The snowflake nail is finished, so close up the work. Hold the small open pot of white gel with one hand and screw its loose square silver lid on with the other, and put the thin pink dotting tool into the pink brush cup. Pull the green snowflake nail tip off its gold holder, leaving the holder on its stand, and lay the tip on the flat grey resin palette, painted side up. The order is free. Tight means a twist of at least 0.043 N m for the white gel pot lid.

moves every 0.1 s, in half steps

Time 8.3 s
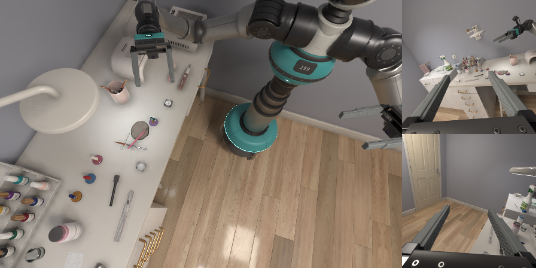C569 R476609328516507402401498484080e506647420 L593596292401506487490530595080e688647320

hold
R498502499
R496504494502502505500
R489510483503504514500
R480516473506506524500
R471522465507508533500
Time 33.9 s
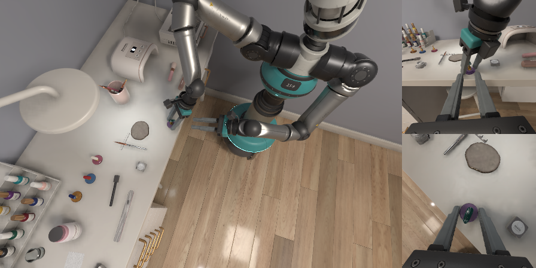C569 R478695337457588482461500592039e496595396 L501680332404523518519500598024e621692330

R500502500500500500510
R500502500500500500508
hold
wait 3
R502494501
R504486501
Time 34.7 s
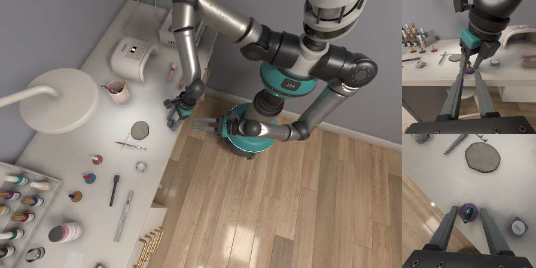C569 R478695337457588482461500592047e496594396 L501680332404523518519500598024e621692330

R504484501 Le502494488
Le510486469
L501502498e512478457
Le511474455
R500494500500502500500 L499502497e508476462
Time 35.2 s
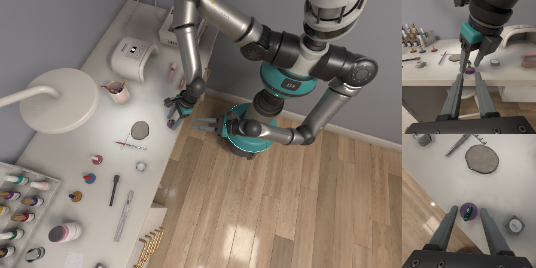C569 R478693337457588482461500592047e497593397 L501680332404523518519501598024e623688322

R504476501501508496500 L494502500e499484480
R507462503502516494500 L484504502e486492497
R506458502502524490500 L472506506
R504460500502530488500 L461510506
R506462500502530488500 L457510507
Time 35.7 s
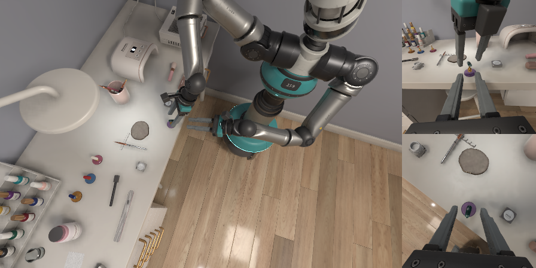C569 R479684338460591490478501597047e501586396 L495681333404523518519500598024e618685321

R508470501502526488500e514484492 L461510506e466482500
R504478500502518490500 L472508506e476484495
R503486499502512494500 L482504502502500501500e485492501
hold
R500498500
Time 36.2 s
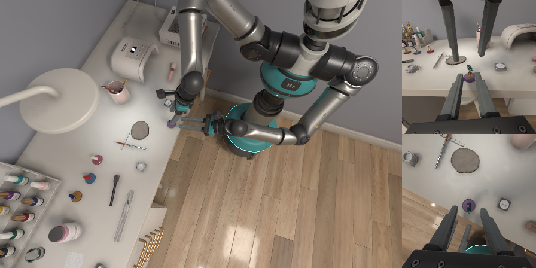C569 R481678338466594498493500600047e503584395 L489683334404522519519500598024e613682321

hold
hold
hold
L501502498e502484479
Le502470467
Le502468467
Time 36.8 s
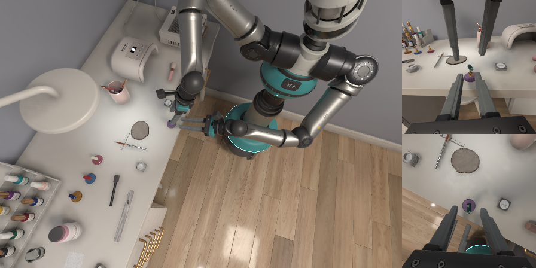C569 R481678338466594498493500600047e503584395 L489683334404522519519500598024e613679317

R500502500500500500471 L498500499e499474476
L493504502e491484490
R500500500 L485508505
L474510507
R497502501 L467512509
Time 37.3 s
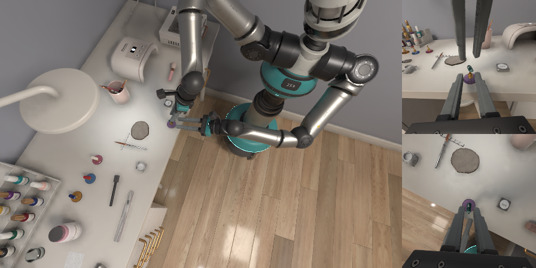C569 R481679338466594498493500600018e503584395 L484685335404522519519499598024e610674315

R496510500 L465514508498498499500
R494518500 L469512507
R490524498500498500500 L477510504
R490526498 L482506502
R492522499 L489504502
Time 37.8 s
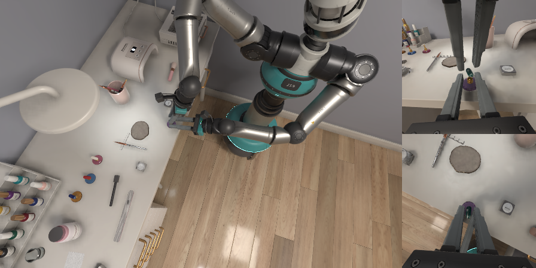C569 R479684338466594498492500600018e501586393 L477687337404522518519500598024e602672319

R492516499 L493502502
R494510500 L497502501
R497506501
hold
hold
L500500500500500500477
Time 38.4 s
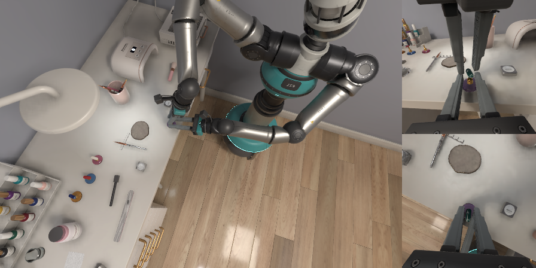C569 R477686338466594498492500600018e500588392 L477688337404522518518500598024e602671320

L501500503
hold
hold
hold
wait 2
R500502500500500500496 L500502500500500500506
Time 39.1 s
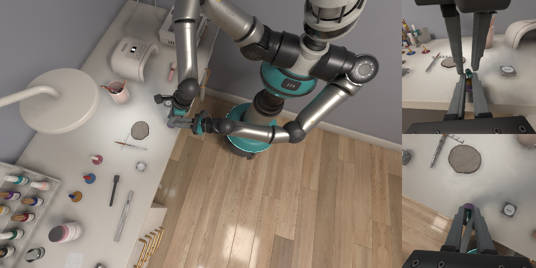C569 R478686338466594498492500600017e500587392 L477688337404522518519500598011e602672320

hold
R501500498500500500496
hold
R500500500500500500497
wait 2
R500500500 L500504500
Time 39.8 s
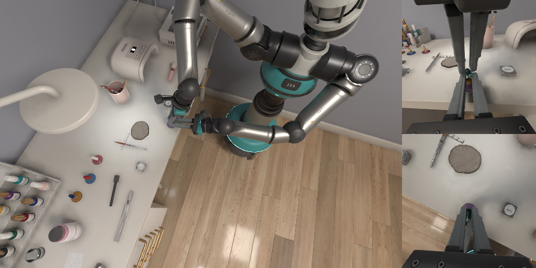C569 R478686338466594497492500600011e500588392 L477688337404522518518500598011e602672320

R500498500 L500506500
R500496500
R498492499
R500486500
R500484500
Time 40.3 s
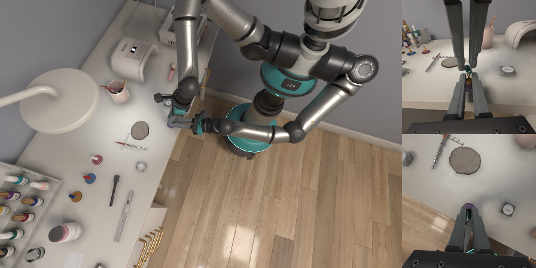C569 R478684338466594497492500600011e500587393 L477688337404521518519500598011e602672320

R500486500
R498492499
R498496499
hold
hold
hold
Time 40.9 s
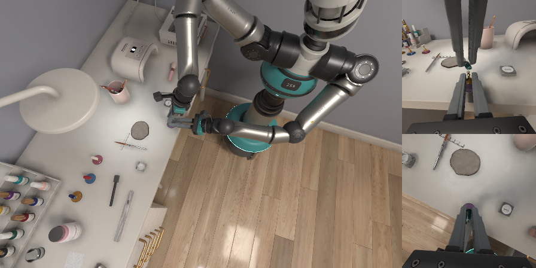C569 R478682338466594498492500600011e501586394 L477688337404521518519500598011e602672320

R482500495500498500500 L500506500501500498540
R462500492500496500500 L500504500501500498540
R437502484500494500500 L498498499500500500538
R416502478500492500500 L500494500500500500500
R405510474500490500500 L502496501
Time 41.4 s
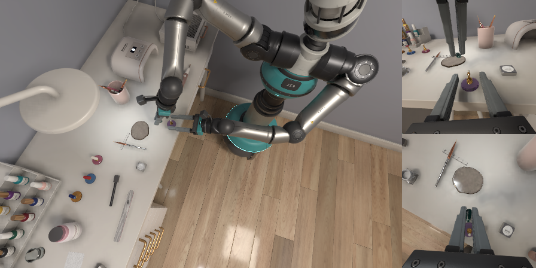C569 R462683334466594496487499599011e498591394 L477688337404522518518500598048e602672320

R405520474499490502500 L507496498
R415532476499492502500 L519492495
R431540480499494502500 L534486494501500503500
R456538487 L549486489502502507500
R477532493 L558486484502504511500
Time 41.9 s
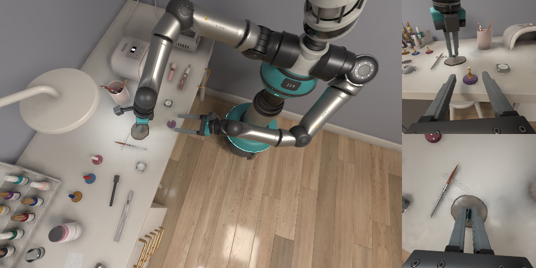C569 R444692330466594495482499598011e491603386 L486685335404519519519500598054e609676317

R491520495 L565488480503506514500
R497512497 L568490479504508517500
L567490476505508519500
L562490477505506519500
L548492482503504514500e537468465
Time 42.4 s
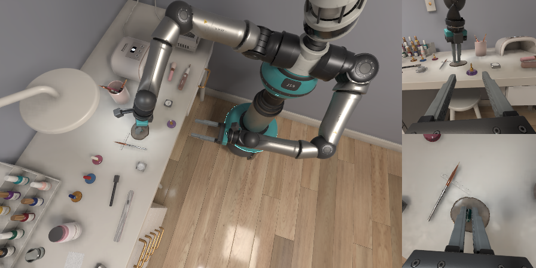C569 R443694329466594494482500598011e491604385 L504682329403503525525499597054e626670304

L530494490501504509500e522480481
L514496497e510488491
hold
hold
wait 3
L497502501
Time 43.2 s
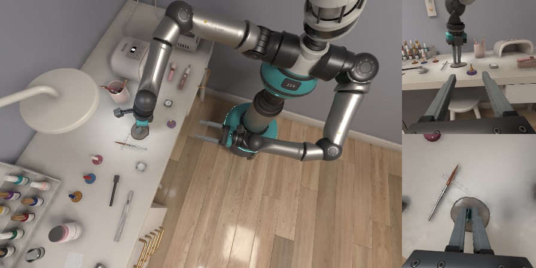C569 R443694329466594494482500598011e491604385 L506682328403500526526500597054e629668301

hold
hold
L500500500
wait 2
R500504500
R500508500
hold
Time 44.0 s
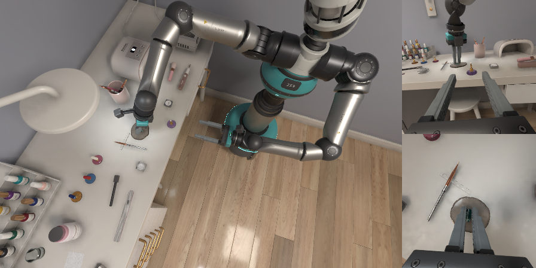C569 R443695329466594494482499598011e491605385 L506682328403500526526500597054e629668302

hold
R500500500500500500539
hold
hold
hold
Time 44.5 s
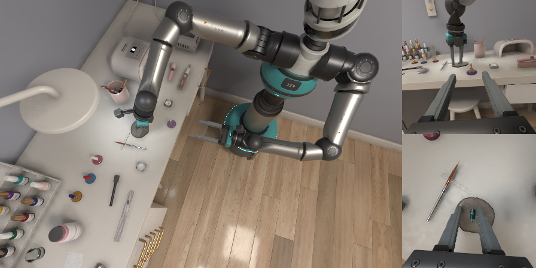C569 R443695329466594494482499598035e491605385 L506682328403500526526500597054e629668302

hold
hold
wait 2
R500498500
R502490501
R507480503
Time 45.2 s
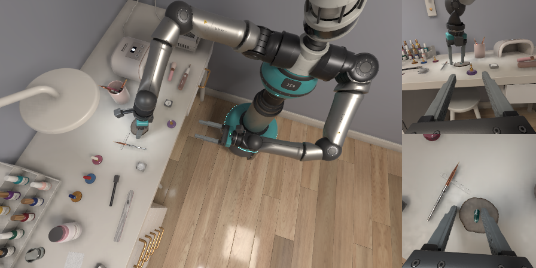C569 R443695329466594494482499598050e491604385 L506682328403500526526500597054e629668302

R521468506499498502500
R538460512499496502500
R561462519499494504500
R581470525497492507500
R592480529498490510500e534446534
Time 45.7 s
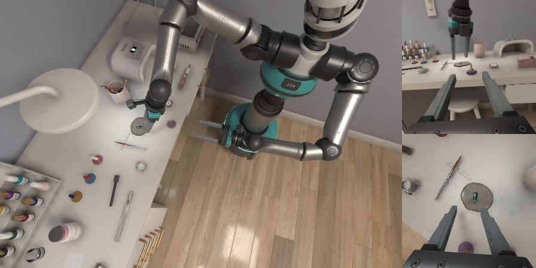C569 R456685333463592491477501597050e495595395 L506682328404500526526500596054e629668302

R597490531499488508500e536450524
R596498528499488508500e529462520
R589504526499488508500
R569506520500492506500
R544504513499494502500
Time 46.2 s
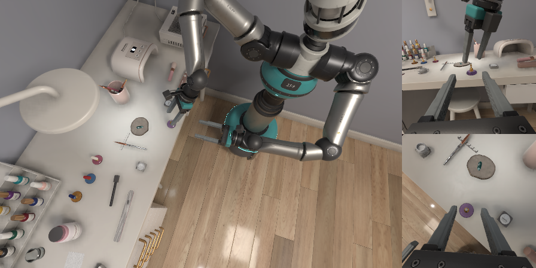C569 R480684339456588485467500594050e502586400 L506682328404500526526500596054e629668301

R521502506
R507502503500500500500
hold
hold
R495508496
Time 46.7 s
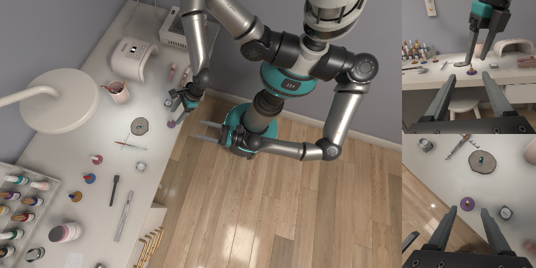C569 R483684340456588484466500594050e502586400 L506682328403500526526500597054e629668302

R491518495
R487532491
R483540489e476528478
R483538489
R487530491
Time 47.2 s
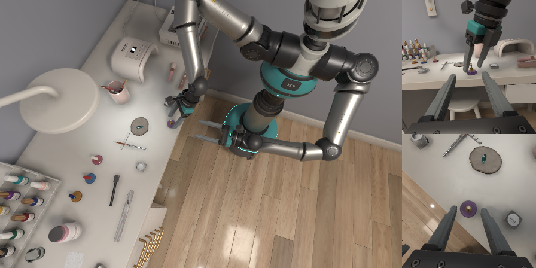C569 R480691338456588484466500594050e497593396 L506682328403500526526500597054e629668302

R490520494
R493510497
hold
R500500500
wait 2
R500500500500500500495
hold
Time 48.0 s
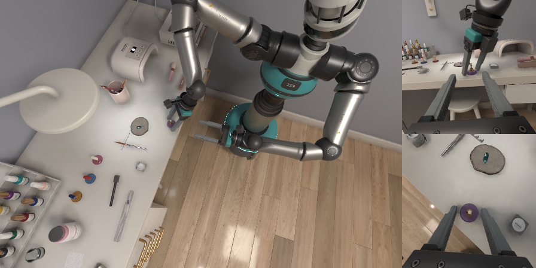C569 R478695337456588484466500594050e495595395 L506682328403500526526500597054e629668302

hold
R500500500500500500495
hold
R500500500500500500495
hold
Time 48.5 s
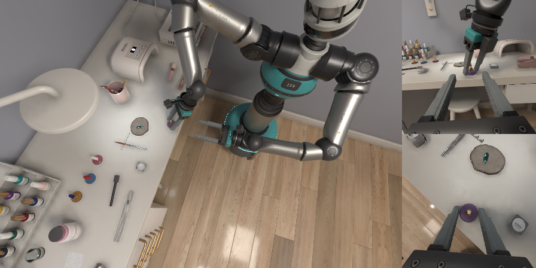C569 R478695337456588484466500594039e495595395 L506682328403500526526500597054e629668302

R500500500500500500495
hold
R500496500
R493492502500504500500
R482490502500512500500
R471492504500520500500
R464494505500528500500e501498485
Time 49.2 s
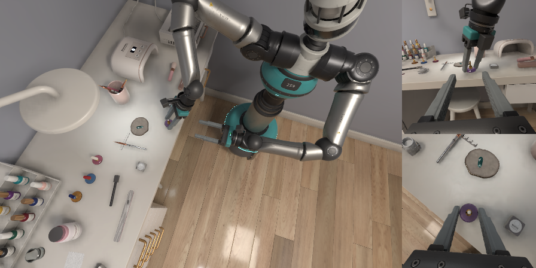C569 R475693337455588487472500596039e495595395 L506682328403500526526500597054e629668302

R462498505500534500500
R460500504500536500500
R462502505500534500500
R464504505500532500500
R471506504500526500500
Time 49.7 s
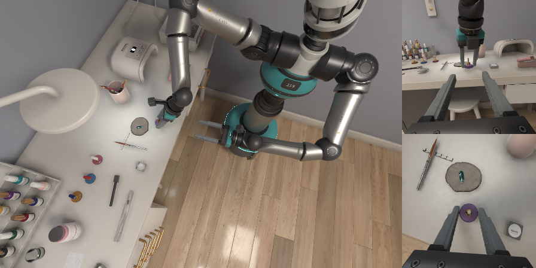C569 R464693339453588503506500600039e494597390 L506682328403500526526500597054e629668302

R480508503500516500500
R487506501
R494506500499502502500
R498504499
hold
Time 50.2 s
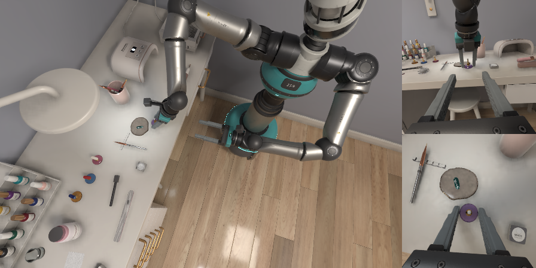C569 R460695340453588507514500599039e493599388 L506682328403500526526500597054e629668302

hold
R500502500501500498515
hold
hold
hold
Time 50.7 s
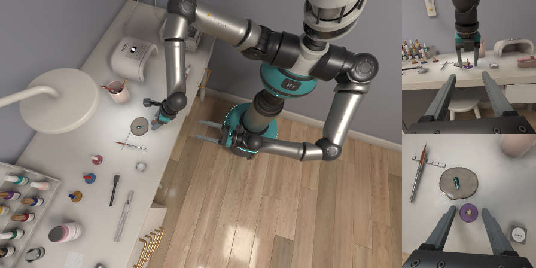C569 R460695340454588507514499599054e493599388 L506682328403500526526500597054e629668302

hold
R500498500
R503492499
R504480500
R507464494500494500500
R506448485500486500500
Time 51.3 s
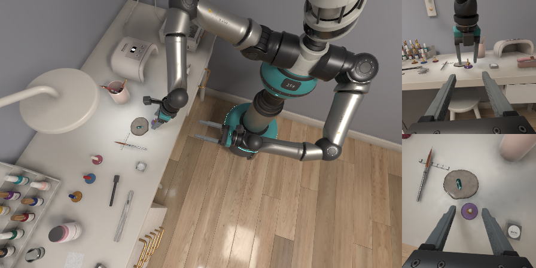C569 R461689338453588505510500599054e494597389 L506682328403500526526500597054e629668302

R501446475500478500500
R497456464501470498500
R493470457500466496500
R491482451500464496500e499502497
R491490451500464496500
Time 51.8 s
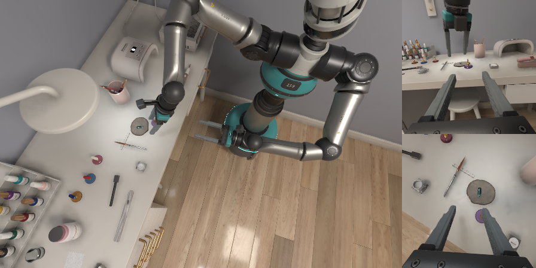C569 R460680328457590492481500598054e496594392 L506682328403500526526500597054e629668302

R490492453499464497500
R490492453499464497500
R491490451498462499500
R491490451498462499500
R490492453497462501500
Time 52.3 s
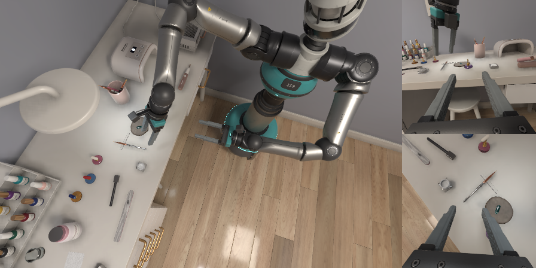C569 R457678315464590477448502586054e494598390 L506682328403500526526500597054e629668302

R490492453497464503500
R491490451495464502500
R492494454495462502500
R492500459496462505500
R494510461495464507500
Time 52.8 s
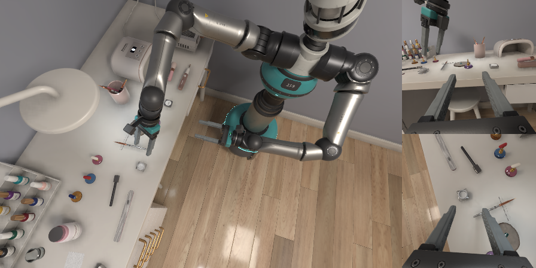C569 R455677302473588462422503563054e491603387 L506682328403500526526500597054e629668302

R494522466493464506500
R494532472493466508500
R493534474493466508500
R496528477493472506500
R497520486496480505500
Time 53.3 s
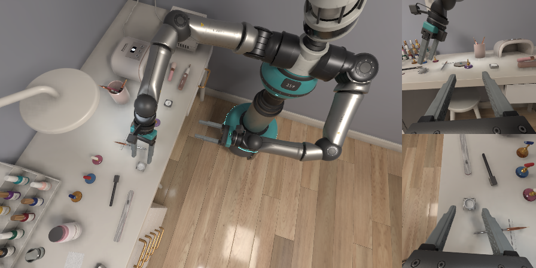C569 R453685296481585450407501537054e489611384 L506682328403500526526500597054e629668302

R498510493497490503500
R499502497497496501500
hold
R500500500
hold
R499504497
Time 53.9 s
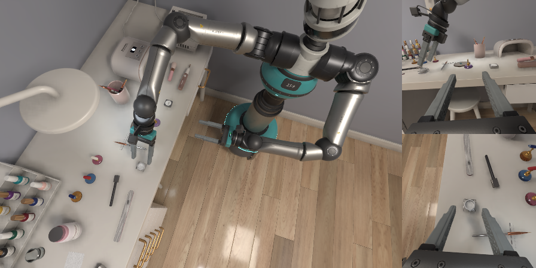C569 R453686295482584449406500534054e488613384 L506682328403500526526500597054e629668302

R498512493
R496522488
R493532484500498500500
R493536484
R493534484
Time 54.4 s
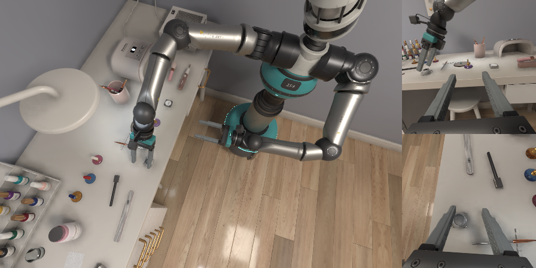C569 R451693292482584449406500533054e488615379 L506682328403500526526500597054e629668302

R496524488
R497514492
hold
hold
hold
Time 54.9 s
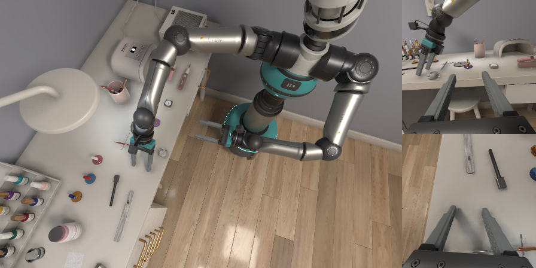C569 R451696290482584449406500533054e489617376 L506682328403500526526500597054e629668302

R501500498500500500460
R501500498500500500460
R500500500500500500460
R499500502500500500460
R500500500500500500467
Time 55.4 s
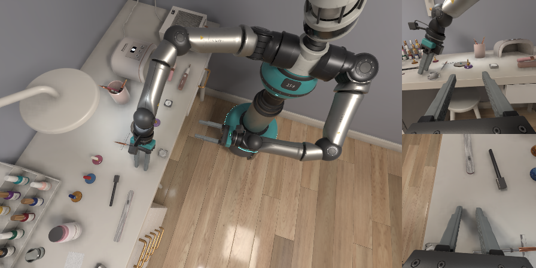C569 R451696290482584449406500533028e489617375 L506682328403500526526500597054e629668302

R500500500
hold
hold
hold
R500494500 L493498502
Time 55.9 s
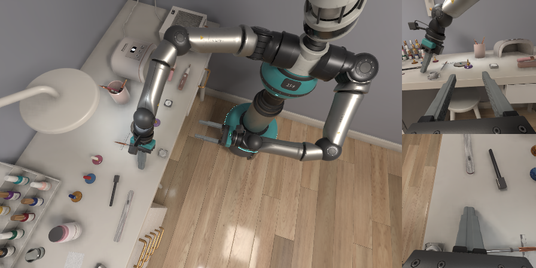C569 R451696290482584449406500533000e489617375 L506682328403500526526500597054e629668302

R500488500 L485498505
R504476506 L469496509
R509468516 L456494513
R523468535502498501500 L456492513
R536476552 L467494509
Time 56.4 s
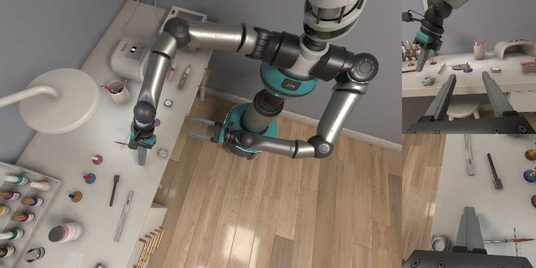C569 R453690294482584449406500533000e489613382 L497681331404500526526500596054e621667304

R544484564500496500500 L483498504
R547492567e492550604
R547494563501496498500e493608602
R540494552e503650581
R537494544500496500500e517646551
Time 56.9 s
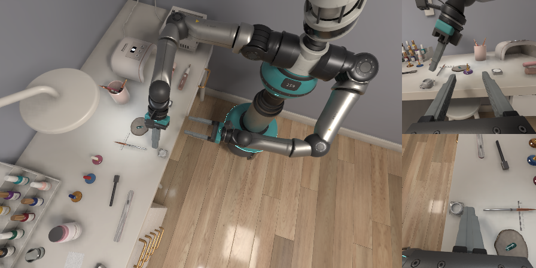C569 R466686309484584448405500530000e488633407 L495680331404500526526500596054e619667305

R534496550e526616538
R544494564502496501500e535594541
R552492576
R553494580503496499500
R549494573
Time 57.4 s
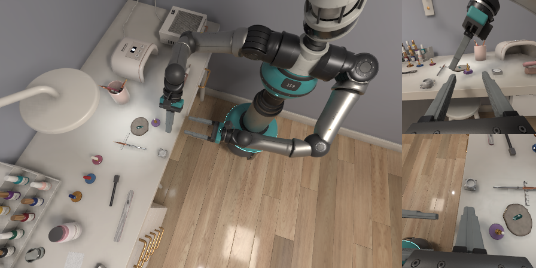C569 R479684326485583447404500527000e498660419 L495680331404500526526500596054e619667305

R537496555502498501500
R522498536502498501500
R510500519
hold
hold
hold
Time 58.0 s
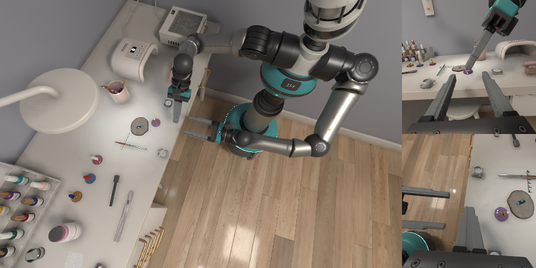C569 R484683334486584447403500526000e504665423 L495680331404500526526500596054e619667305

hold
hold
L501500498
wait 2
R499500497500500500540
R492502486500500500540
R484504470501502498540
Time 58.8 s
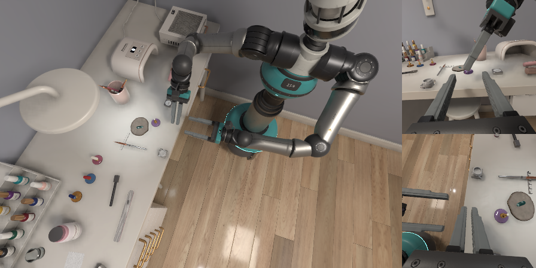C569 R483683332486584448403500526014e503664423 L495680331403500526526500597054e619667305

R471506446503504499540
R464508426503504499536
R465510418503504499500
R469512419503504499500e451388445
R476510435502504501500
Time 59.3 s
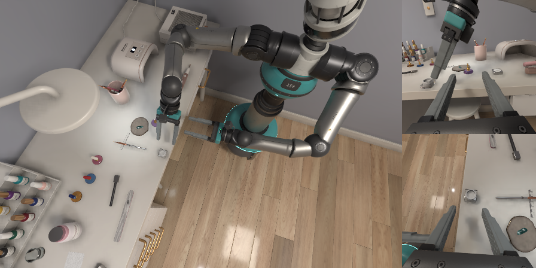C569 R475686314485586451404500529054e490644410 L495680331403500526526500597054e619667305

R483506455500504500500
R492502476
R497502490
hold
hold
hold
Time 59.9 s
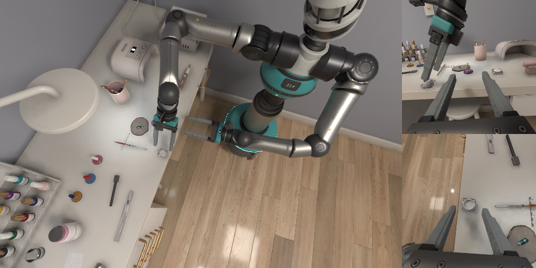C569 R473687308485586451405500530054e487625404 L495680331403500526526500597054e619667305

hold
R499506497
R498514493
R497526486
R495532481
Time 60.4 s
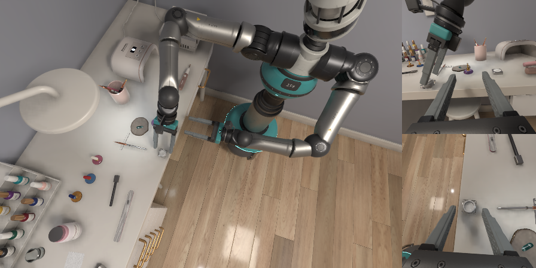C569 R472691306485586451405500530054e487621401 L495680331403500526526500597054e619667305

R496530481
R497524486
R500516489
R498508493
R499502497
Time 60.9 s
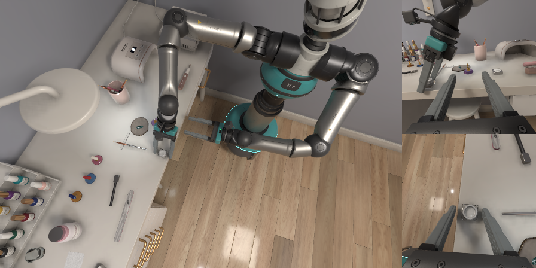C569 R471696303484586451405500530054e487616394 L495680331403500526526500597054e619667305

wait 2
R500500500500500500460
R500500500500500500460
R500500500500500500460
R500500500500500500460
R500500500500500500464
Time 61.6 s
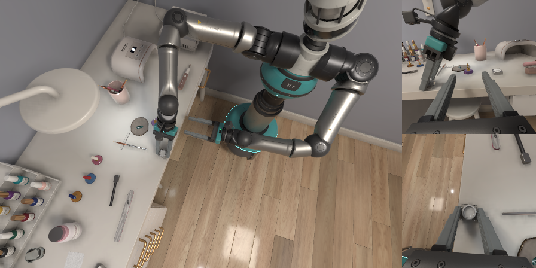C569 R471696303484586451405500530034e487616394 L495680331403500526526500597054e619667305

hold
R500498500 L501500498
R500492500 L498500493
R502480505 L495500481
R504468512 L490500464
R508466524500498500500 L490500460
